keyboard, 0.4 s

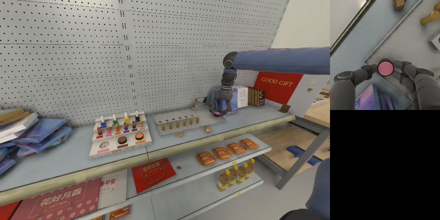R 386 399 701, -3 100 2, -85 -4 52, 38, tips 0 -31 176, 15 30 178, -15 29 178. Base. Head -18 28. Camera 452, 0 47 88, 100 0 0

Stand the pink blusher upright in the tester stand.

> a38 r26 s16 q6 x15
